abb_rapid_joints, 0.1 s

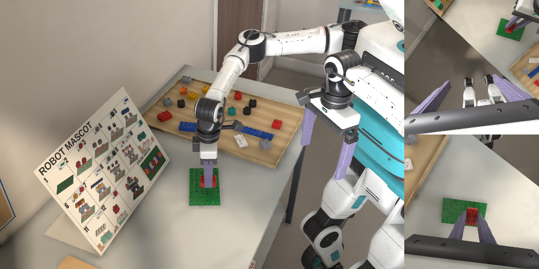R joints 86 28 -97 70 -90 80 -114, 564 -184 61, 0 0 -100, 42 91 0, 30. L joints 109 25 -85 108 111 -97 85, 368 61 277, 0 0 -100, 0 -100 0, 128. Torso joints 352. Base. Camera 977 673 1001, -32 -71 -63, -91 42 0
T_ROB_R: MoveAbsJ [85.7,27.8,-97.3,69.5,-90.0,80.0,-113.5], vmax, fine, tool0;
T_ROB_R: g_MoveTo 30.4;
T_ROB_L: MoveAbsJ [109.1,25.1,-85.0,107.9,110.6,-96.8,84.9], vmax, fine, tool0;
T_ROB_L: g_MoveTo 128.0;
Set_torso [352.2];
Set_base [0.0,0.0,0.0];

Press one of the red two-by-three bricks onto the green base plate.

T_ROB_R: MoveAbsJ [84.1,26.2,-97.8,66.8,-90.9,78.3,-114.7], vmax, fine, tool0;
T_ROB_R: g_MoveTo 0.0;
T_ROB_L: MoveAbsJ [109.0,25.1,-85.0,107.9,110.6,-96.8,84.9], vmax, fine, tool0;
